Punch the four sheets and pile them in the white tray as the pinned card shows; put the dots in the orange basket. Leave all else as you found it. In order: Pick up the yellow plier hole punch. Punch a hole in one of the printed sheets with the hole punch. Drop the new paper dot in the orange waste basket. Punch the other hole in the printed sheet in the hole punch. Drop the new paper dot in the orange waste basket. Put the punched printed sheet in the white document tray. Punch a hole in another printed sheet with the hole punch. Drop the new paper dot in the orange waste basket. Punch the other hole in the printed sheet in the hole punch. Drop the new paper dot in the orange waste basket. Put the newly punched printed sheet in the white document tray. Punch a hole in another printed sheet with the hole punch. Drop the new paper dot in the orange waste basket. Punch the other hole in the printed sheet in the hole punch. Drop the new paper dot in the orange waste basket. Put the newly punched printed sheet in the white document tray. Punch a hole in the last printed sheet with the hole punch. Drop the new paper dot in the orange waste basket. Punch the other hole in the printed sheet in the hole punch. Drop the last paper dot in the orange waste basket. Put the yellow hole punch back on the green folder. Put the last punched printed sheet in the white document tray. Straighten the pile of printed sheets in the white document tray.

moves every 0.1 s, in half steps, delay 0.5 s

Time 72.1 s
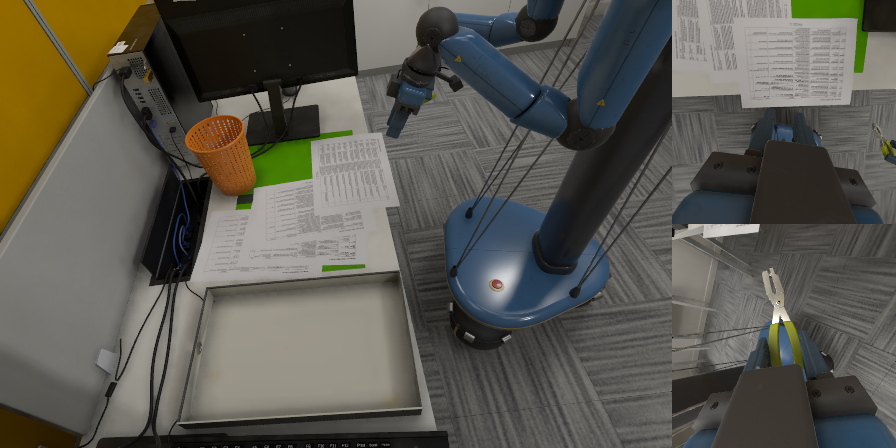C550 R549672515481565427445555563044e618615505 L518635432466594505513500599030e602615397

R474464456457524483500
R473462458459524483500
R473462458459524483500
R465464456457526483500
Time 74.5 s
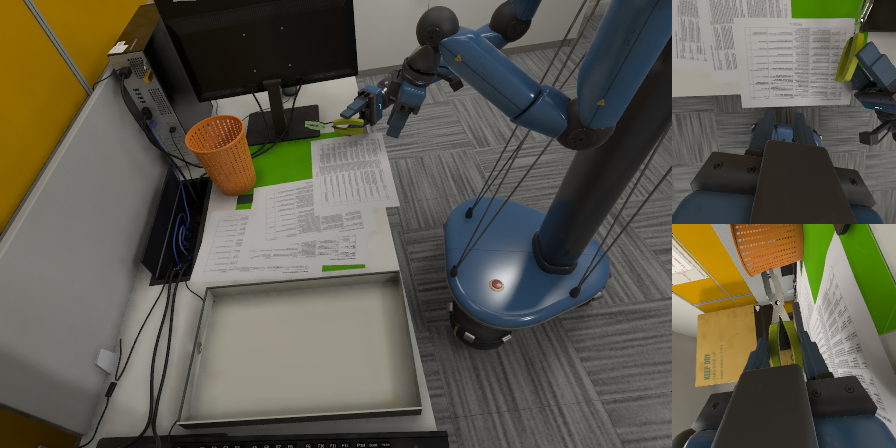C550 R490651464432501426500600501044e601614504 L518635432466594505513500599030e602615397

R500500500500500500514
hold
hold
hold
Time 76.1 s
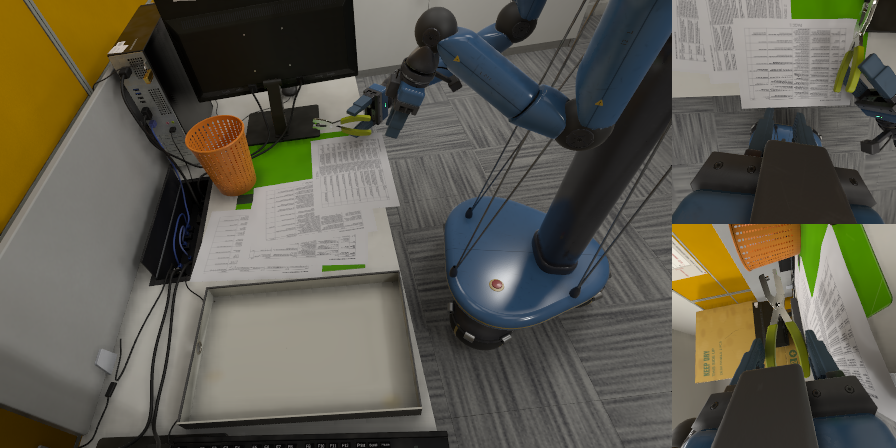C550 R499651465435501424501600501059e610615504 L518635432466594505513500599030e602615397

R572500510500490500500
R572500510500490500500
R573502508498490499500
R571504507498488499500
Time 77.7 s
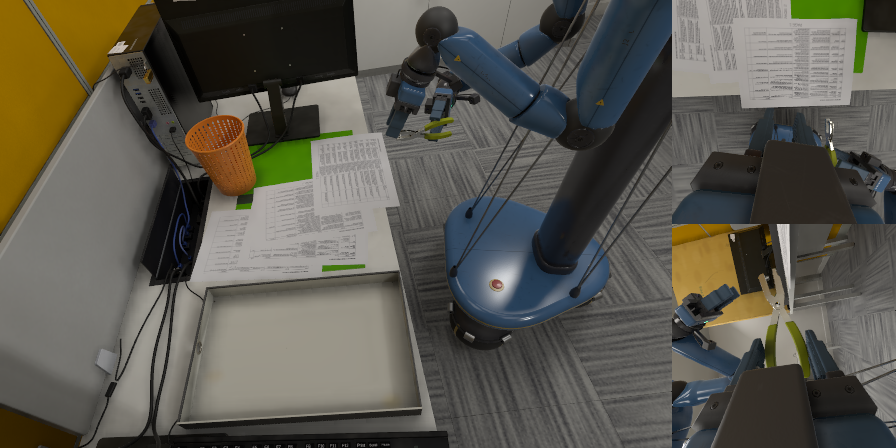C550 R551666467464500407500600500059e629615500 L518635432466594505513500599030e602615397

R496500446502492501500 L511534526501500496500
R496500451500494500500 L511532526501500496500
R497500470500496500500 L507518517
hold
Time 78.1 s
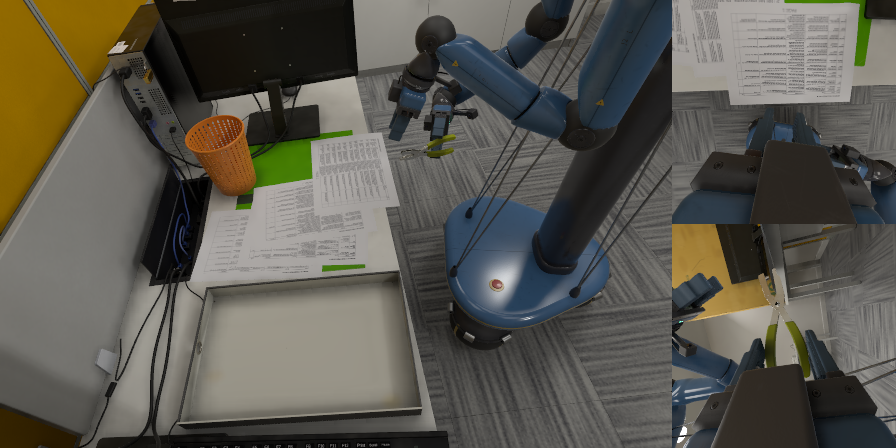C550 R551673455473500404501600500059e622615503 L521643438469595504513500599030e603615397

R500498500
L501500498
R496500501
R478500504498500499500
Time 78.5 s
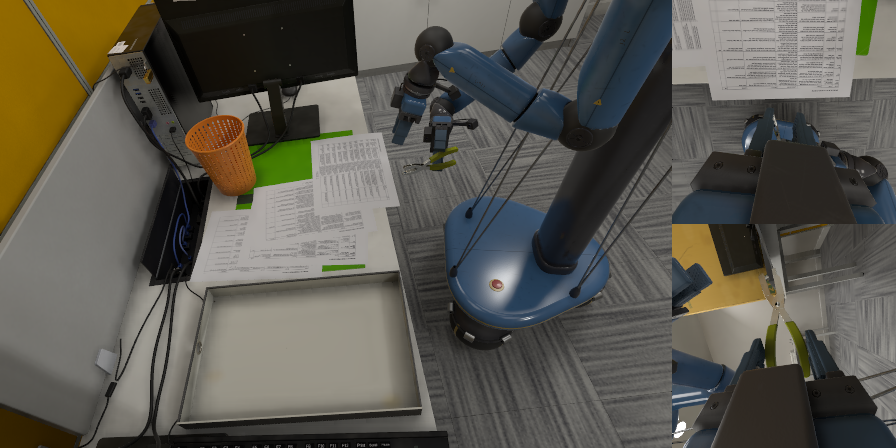C550 R551673444478501402500600501059e619615504 L523650444471596504513500599030e603615397

R461498505
R460498500
R470500495500498500500
R479500494
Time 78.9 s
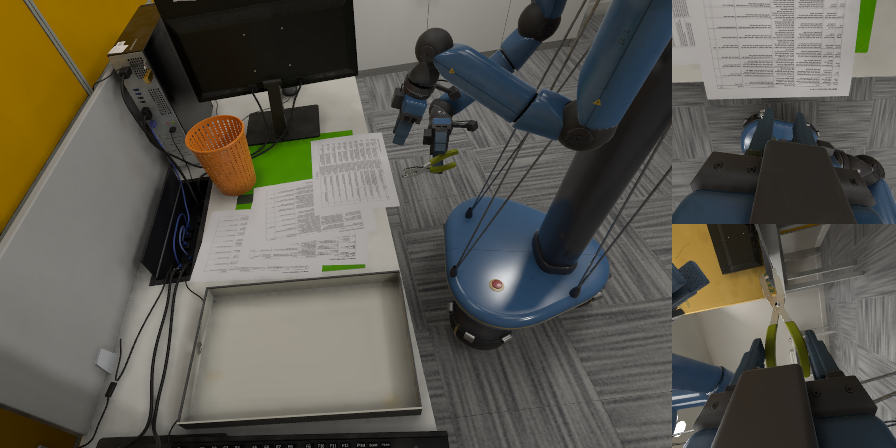C550 R551673443479501402500600501059e619615504 L523651444471596504513500599030e603615397

R481498494
R485496495
R489496496
R494498498
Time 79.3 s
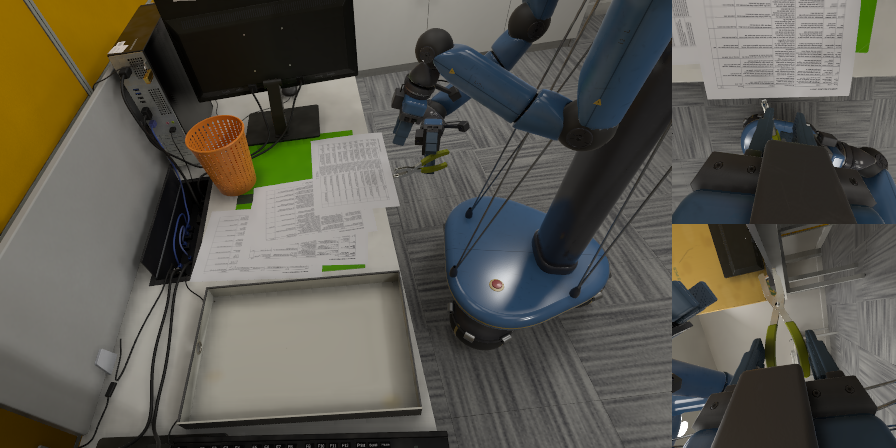C550 R544673444479500402501600500059e612615503 L523651444471596504513500599030e603615397

hold
hold
R501500498500500500490
hold
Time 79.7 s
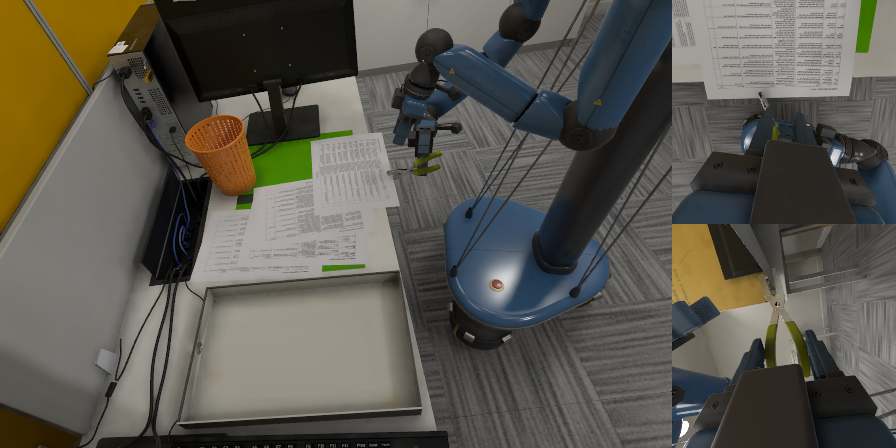C550 R539673442480500402501600500059e606615503 L523651444471596504513500599030e603615397

R500498500
hold
hold
hold
hold
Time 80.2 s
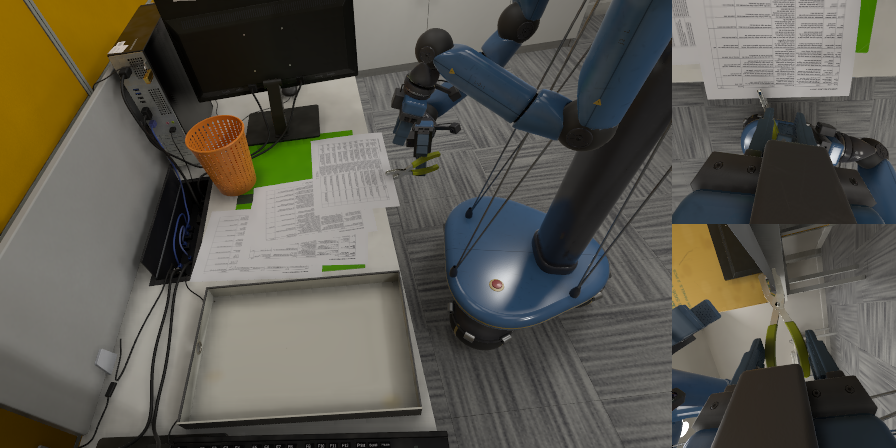C550 R539673442480500402501600500059e606614503 L523651444471596504513500599030e603615397

hold
R504500501
R508500500
R506500500
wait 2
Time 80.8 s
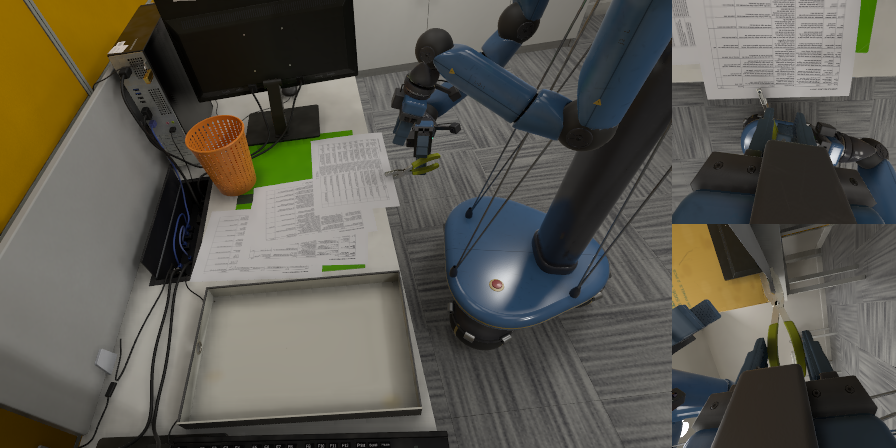C550 R539673442480500402501600500051e606614503 L523651444471596504513500599030e603615397

L500504487522490511540
L501508475543482524540
L503508470550478528540
L504504468550476528540
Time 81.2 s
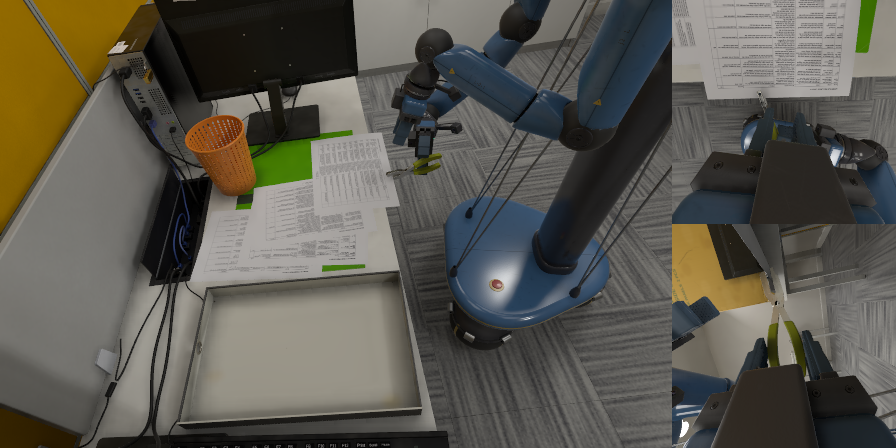C550 R540673442480500402501600500051e607615503 L523651444471596504513500599030e603615397

L504504468550478528540
L501504469552478528528
L501504471549478525500
L502504471544480522500
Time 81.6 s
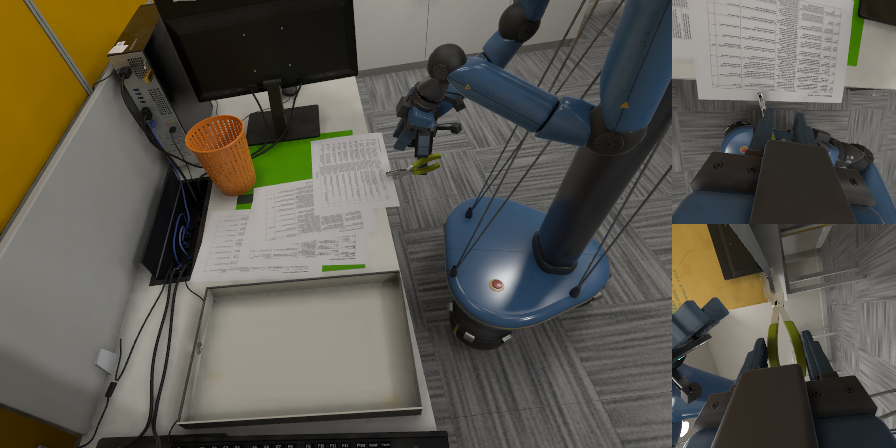C550 R539673442480500402501600500051e607615503 L523652441459589520506481598030e613615391

L501508475540482519500
L499516483538484514500
L500520487535486509500
L500520492536486507500
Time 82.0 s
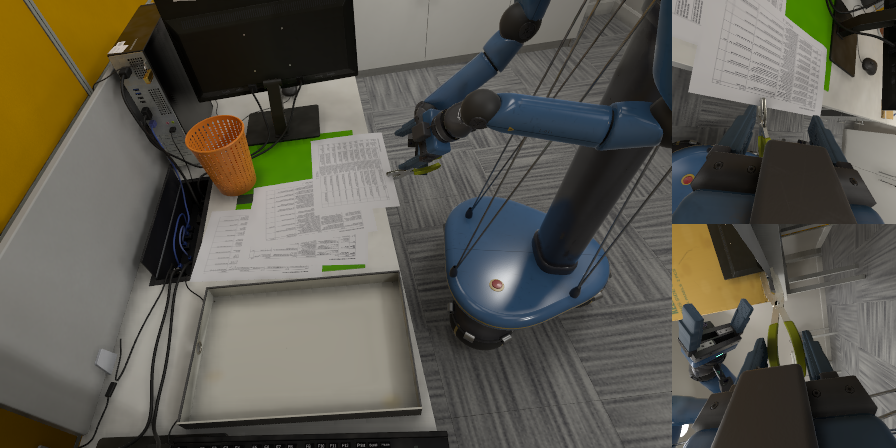C550 R540673442480500402501600500051e607615503 L524653434437566541497445584076e635609386

L502524494538488505500
L499528496539488503500
L499530496541488504500
L499532496544486505500
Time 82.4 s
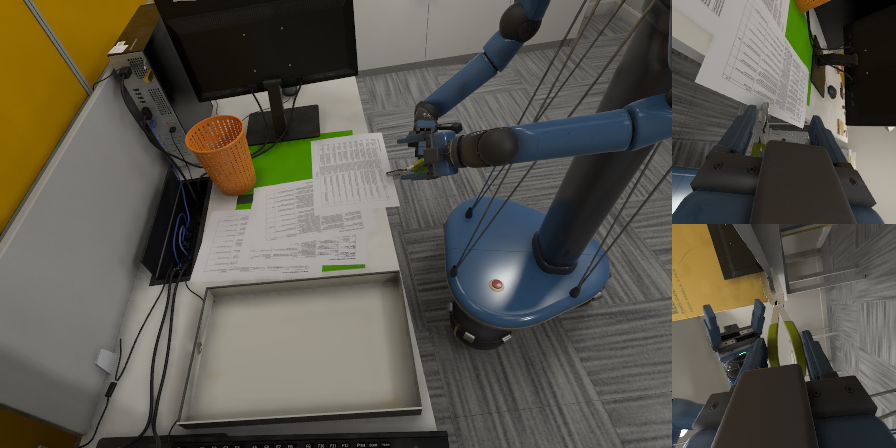C550 R540673442480500402501600500051e607615503 L524656429424544549496423563076e644605392

L498532493545486503500
L489530501541492504500
L476524511532500504500
L468514522518510501500
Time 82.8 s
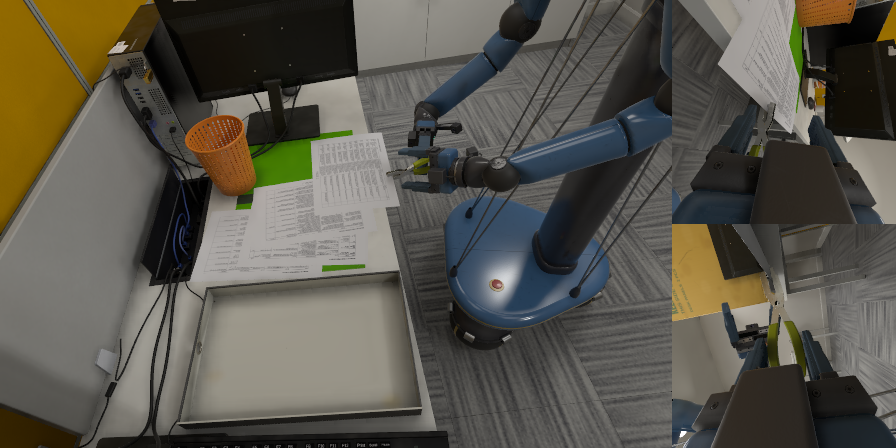C550 R540673442480500402501600500051e607615503 L524662428418527551494408538076e643606396

L464504529508518502500
L463500533503520503500
L465500531501520502500
L480502519
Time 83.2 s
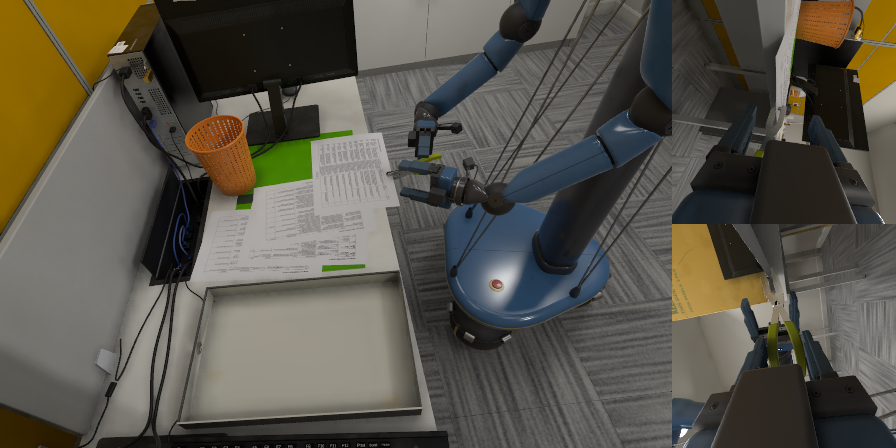C550 R540673442480501402501600500051e607615503 L523669428414507550496400507076e634610396

L494500506500504500500
L502500501
hold
R500500500500500500494
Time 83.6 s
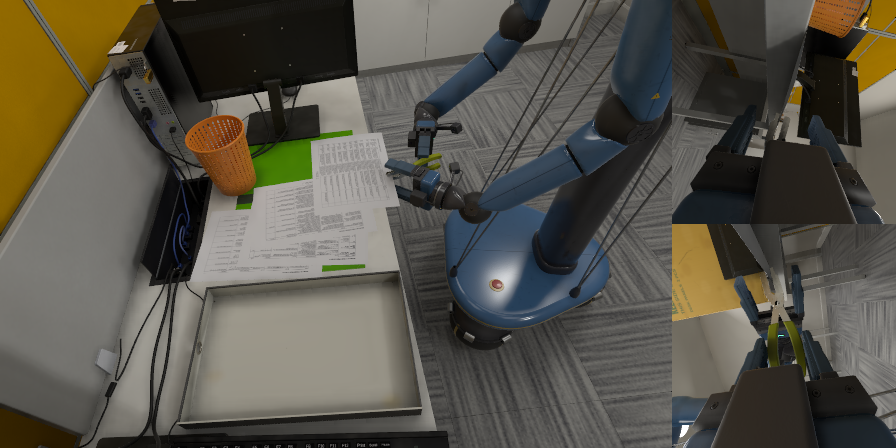C550 R540673442480501402501600500051e607615503 L515670434421502561499400501076e621614397

R500500500
hold
R500498500500500500494
hold
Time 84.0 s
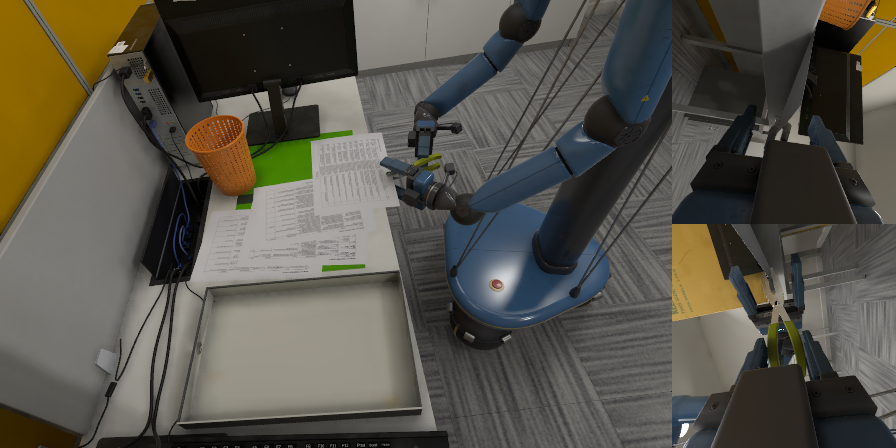C550 R540673442480500402501600500051e607615503 L513671435423502564499400501076e616614397

hold
hold
hold
hold
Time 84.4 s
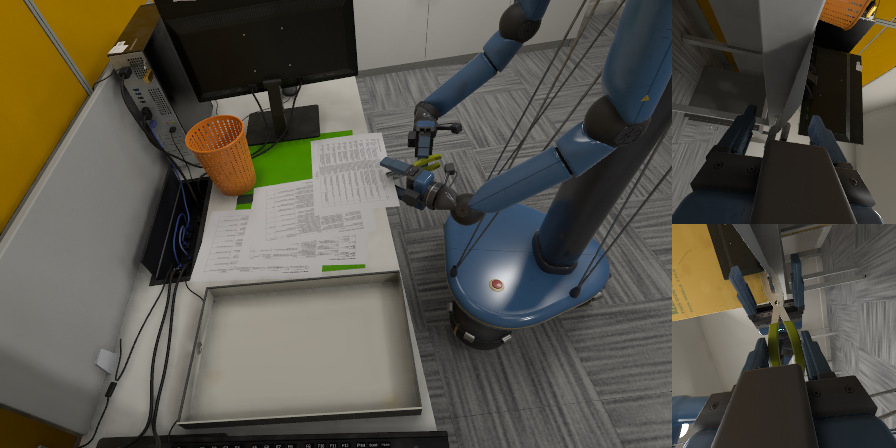C550 R540673442480501402501600500047e607615503 L513671435423502564499400501076e616614397

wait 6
R502500501500500500492
hold
R500500500
hold
hold
hold
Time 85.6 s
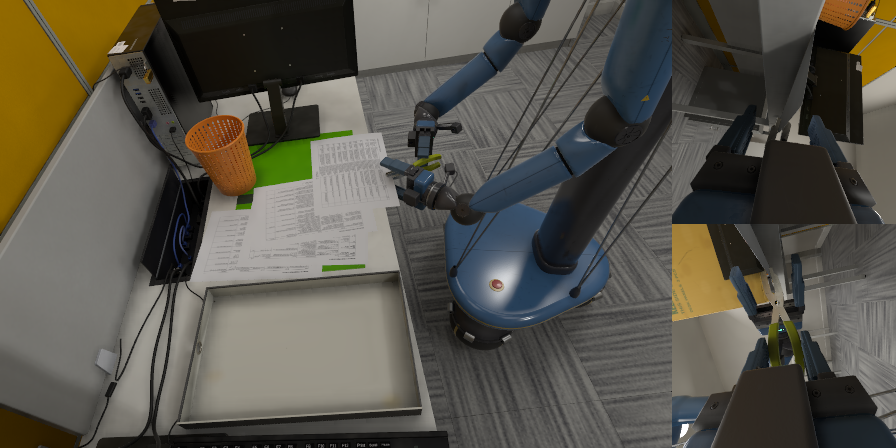C550 R540673442480501402501600501047e607615503 L513671435423502564499400501076e616614397

hold
hold
hold
R500498500500500500512 L511498491501494498500
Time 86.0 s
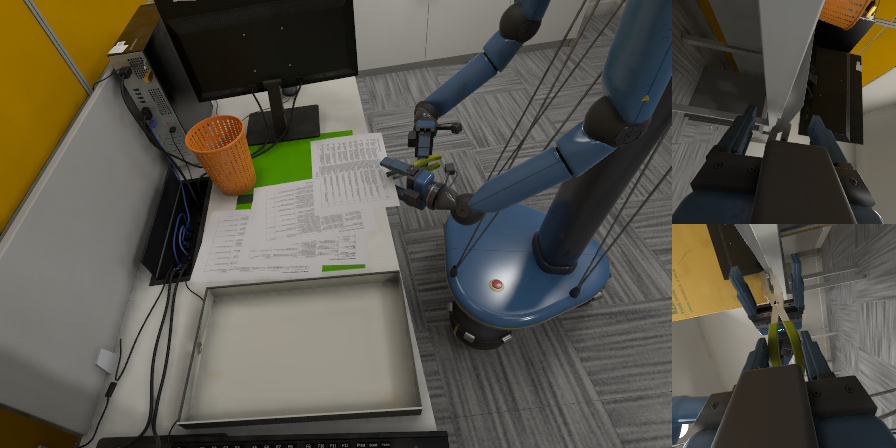C550 R540673442480501402501600501047e607615503 L513671435423502564499400501076e616614397

L522498482499488498500
L527498479498486499500
L525498479498486499500
L525498479499486498500
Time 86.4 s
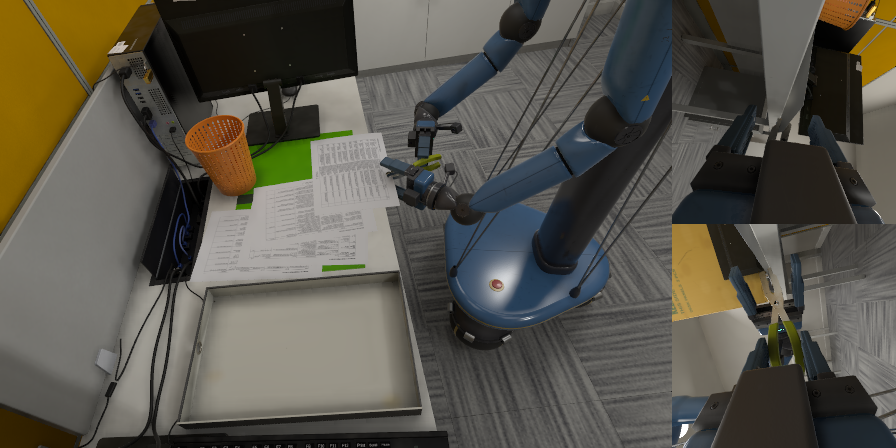C550 R540673442480501402501600501047e607615503 L513671435423502564499400501076e616614397

R500500500498500499497 L524498478499486498500
L524498478499488498500
L525498480500488500500
L516498488500492500500
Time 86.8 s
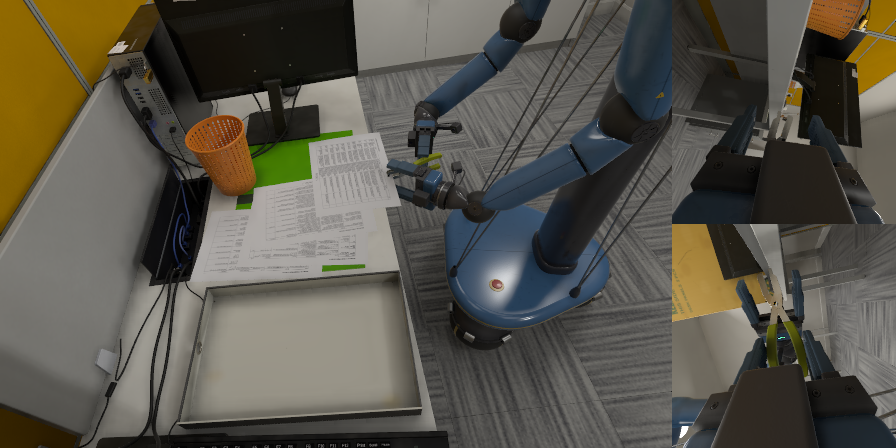C550 R540673442480501402501600501060e607615503 L518670431417503556497400502076e625613396

hold
hold
L500502500
hold
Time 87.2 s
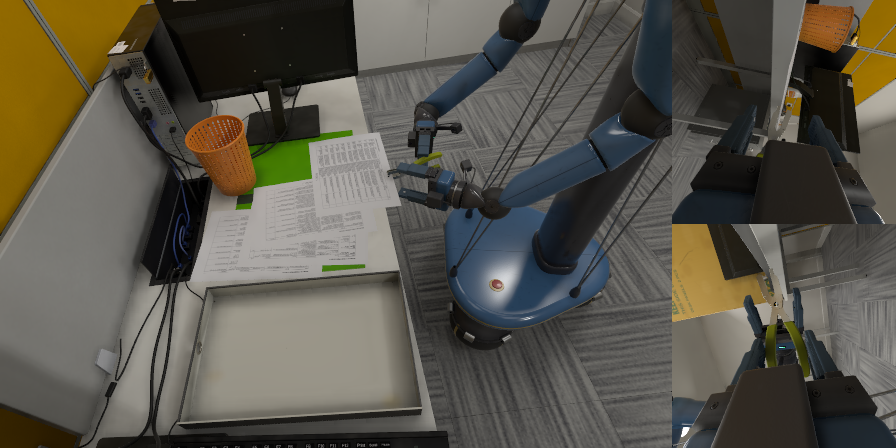C550 R540673442480500402501600500058e606615503 L523670427413505549495400503076e631611396

hold
hold
L500500500500500500460
L500500500500500500460
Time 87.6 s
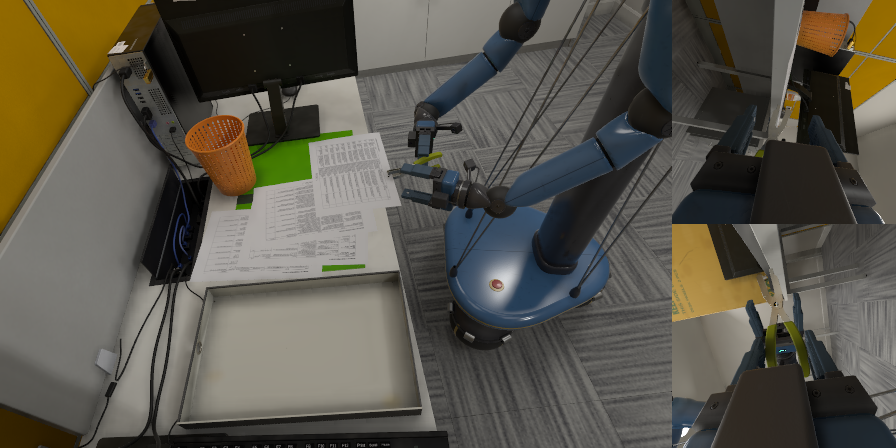C550 R540673442480500402501600500058e606615503 L524670426412505547495400502076e633610395

L500498500500500500460
L500498500500500500460
L500500500500500500460
L500500500500500500460
L500500500500500500464
hold
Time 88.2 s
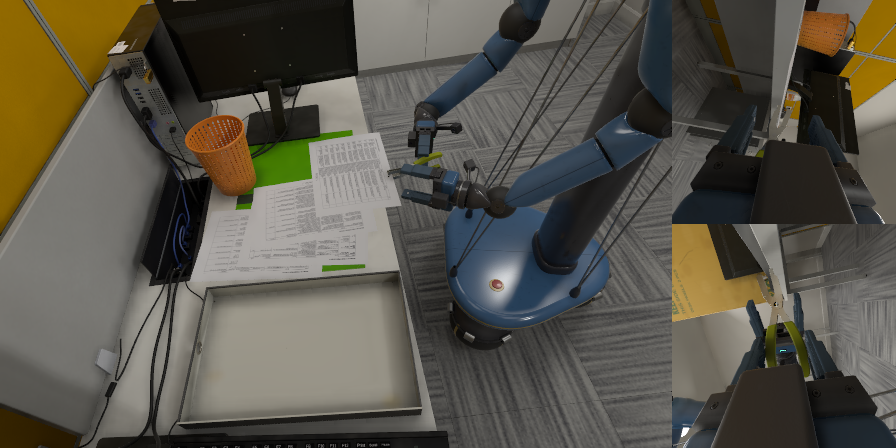C550 R540673442480500402501600500058e606615503 L524670426412505547495400502074e633610395

hold
hold
L501490502488504498500
L500472508467512498500
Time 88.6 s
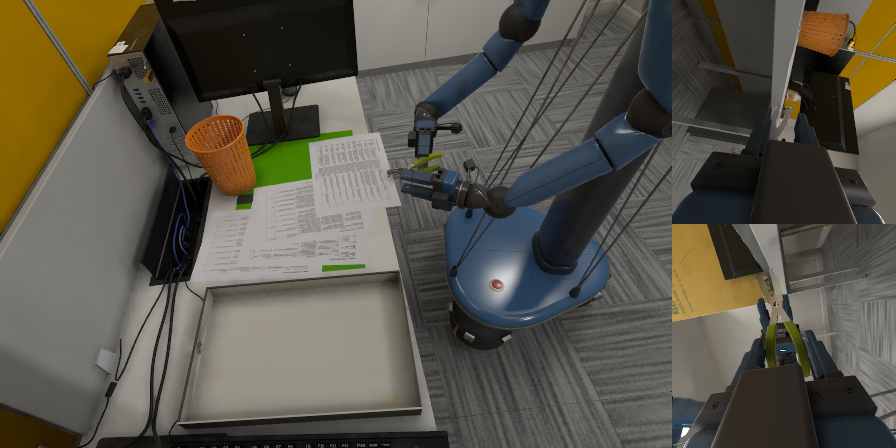C550 R540673442480500402501600500058e606615503 L524670426412505547495400502021e633610395

L500462508455514497500
L500462506453514496500
L500466506457514497500
L498468506461512498500
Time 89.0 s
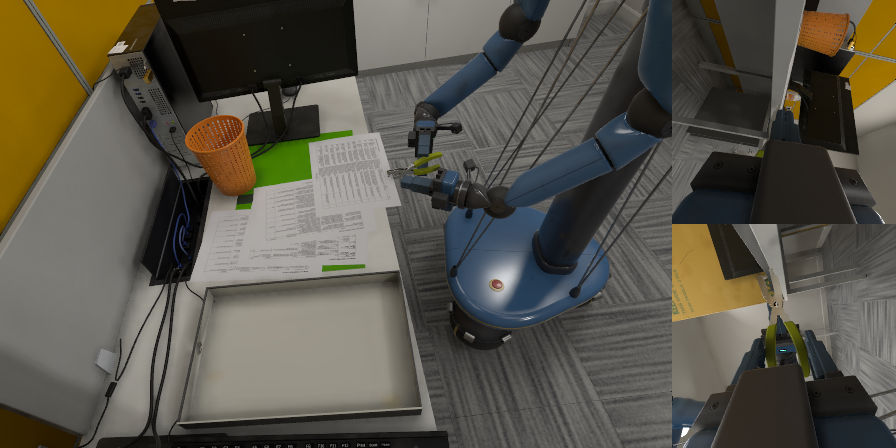C550 R540673442480500402501600500058e606615503 L524670426412505547495400502000e633610395

L498470506461512497500
L496470505461514497500
R502500501 L484470505461514498500
R506502502 L462470509458514500500
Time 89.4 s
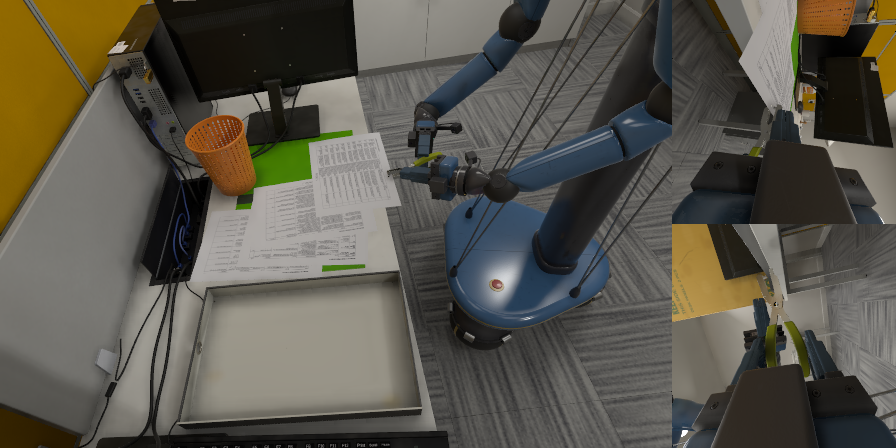C550 R540673442480500402501600500058e606615503 L524663428417523551494405532000e641607396

R510502503 L444470512456514501500
R516502503 L425470513455516503500
R524500503 L410468514453516502500
R529498502500502500500 L404468514453516504500
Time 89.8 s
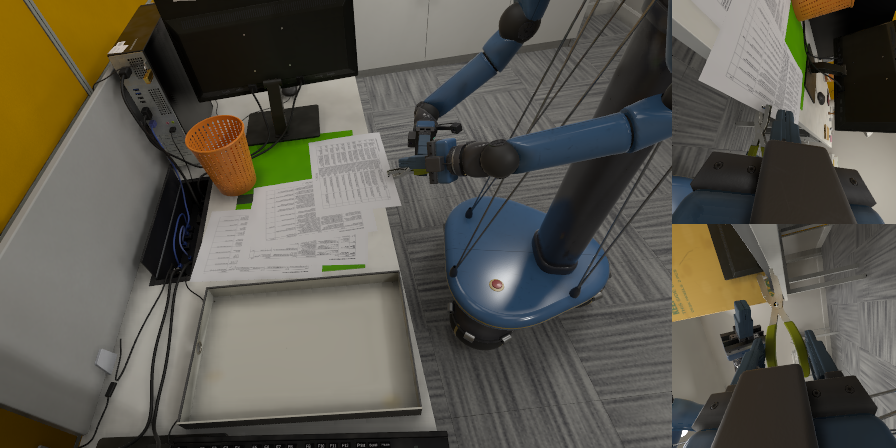C550 R540673442480500402501600500058e606615503 L524656429423540549496419559000e644605393

R533498502 L403466516453518504500
R534496500 L405466515455518503500
R534496500 L404464512457516504500
R521498500 L403466510463512505500
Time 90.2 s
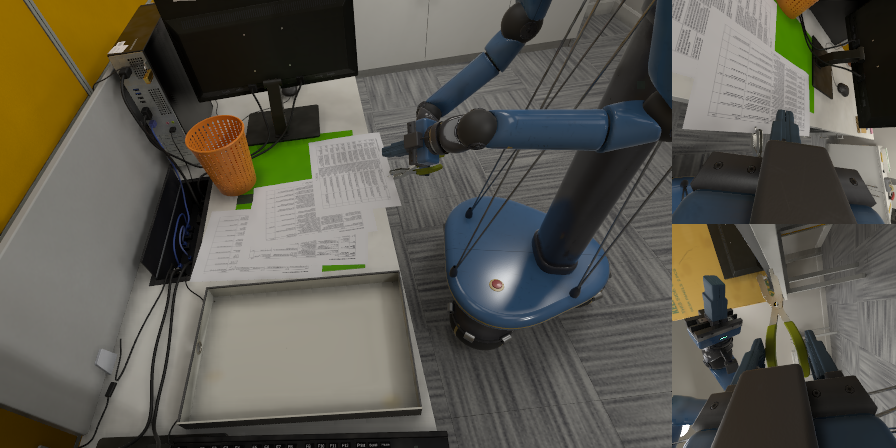C550 R542673442480500402501600500058e608615503 L512649431428554542505443582000e633610391

L403466510471510506500
L400464505482508505500
R500498500500502500500 L400464499490504505500
L401464495496502505500
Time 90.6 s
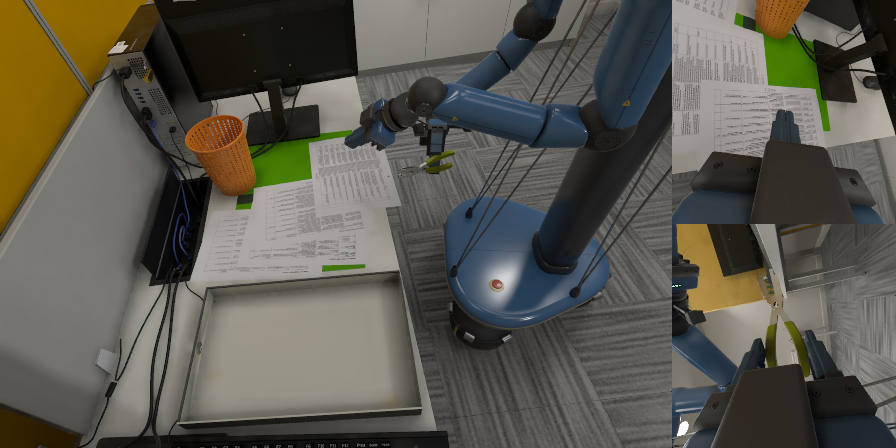C550 R549673443479500402501600500058e617615504 L490642434431566530518475595000e607615396

L401464495500500506500
L399464494502500507500
L401466497502500507500
L406474500
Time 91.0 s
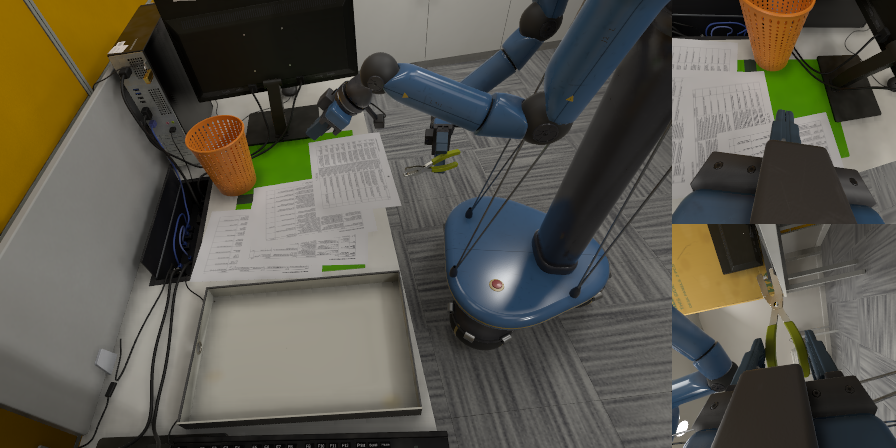C550 R551673443479500402501600500058e620615504 L465633436431569520527498596000e578612404

L414484507501500502500
L424494514501500502500
L432500517
L435504520
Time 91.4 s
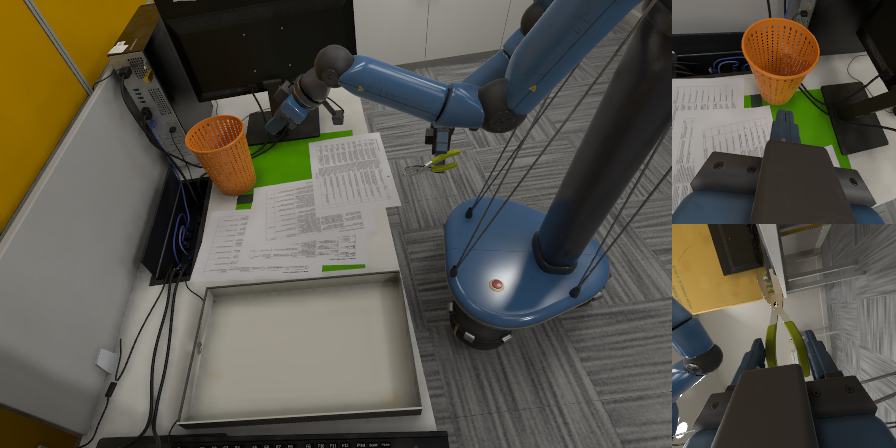C550 R552673443478501403501600500058e621615504 L445626434428566520527500596000e564606406

L439506521
R500500500 L462504514
L488502505
hold
